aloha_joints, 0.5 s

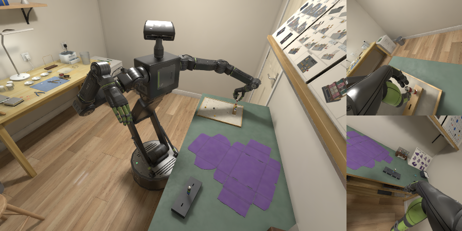R joints -25 68 82 129 93 -110 18, 257 -440 342, 0 0 -100, 100 0 0, 96, tips 15 -12 123, 21 106 124, 4 106 125, -13 107 122, -28 104 102. L joints 84 55 -101 44 85 -110 156, 412 582 100, 0 0 -100, 98 -19 0, 18, tips 15 -30 125, 23 -63 126, 7 -63 125, -10 -40 66, -22 -39 60. Torso joints 451. Base. Camera 853 -756 835, -53 60 -60, 72 69 6
[1.458, 0.965, -1.761, 0.767, 1.480, -1.925, 2.726, 0.19, 0.015, -0.030, 0.125, 0.023, -0.063, 0.126, 0.007, -0.063, 0.125, -0.010, -0.040, 0.066, -0.022, -0.039, 0.060, -0.443, 1.180, 1.430, 2.250, 1.626, -1.923, 0.312, 1.00, 0.015, -0.012, 0.123, 0.021, 0.106, 0.124, 0.004, 0.106, 0.125, -0.013, 0.107, 0.122, -0.028, 0.104, 0.102, 0.451, 0.000, 0.000, 0.000]

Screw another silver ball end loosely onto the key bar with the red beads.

[1.458, 0.971, -1.761, 0.778, 1.479, -1.922, 2.731, 0.00, 0.016, -0.050, 0.119, 0.022, -0.054, 0.123, 0.006, -0.054, 0.121, -0.010, -0.040, 0.064, -0.021, -0.040, 0.058, -0.443, 1.180, 1.430, 2.249, 1.626, -1.923, 0.312, 1.00, 0.015, -0.012, 0.123, 0.021, 0.106, 0.124, 0.004, 0.106, 0.125, -0.013, 0.107, 0.122, -0.028, 0.104, 0.102, 0.451, 0.000, 0.000, 0.000]
